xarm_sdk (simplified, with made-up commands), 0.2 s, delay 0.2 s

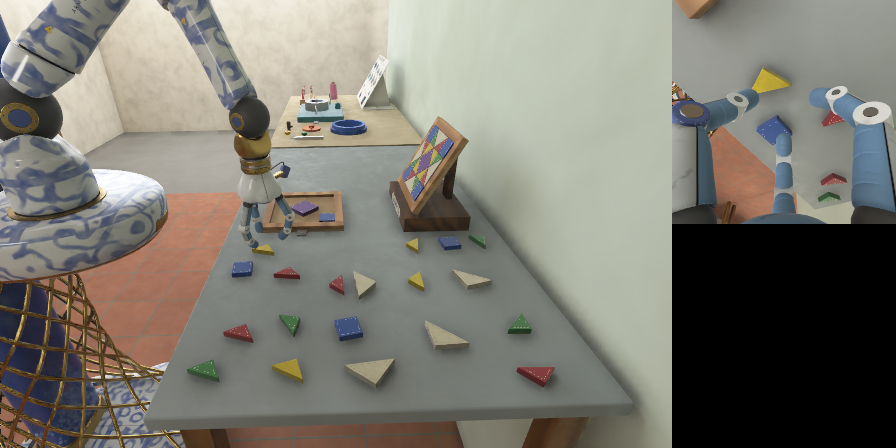R 438 47 62, 0 0 -100, 51 -86 0, 55, tips 0 -35 146, 31 18 147, -31 18 147. Base. Camera 592 -646 470, 0 87 -49, 100 -1 -1
arm.set_servo_cartesian([437.6, 47.3, 62.4, 179.9, -0.3, 30.4])
arm.set_gripper_position(331)
arm.move_thumb(0.0, -35.4, 146.4)
arm.move_index(31.0, 17.6, 147.1)
arm.move_middle(-31.2, 17.9, 146.8)
base.move(0.0, 0.0, 0.0)

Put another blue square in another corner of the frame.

arm.set_servo_cartesian([400.7, 5.1, 62.0, 179.9, 0.0, 13.0])
arm.set_gripper_position(333)
arm.move_thumb(0.0, -34.8, 146.4)
arm.move_index(30.8, 17.5, 147.1)
arm.move_middle(-31.9, 17.8, 146.7)
base.move(0.0, -0.1, 0.0)
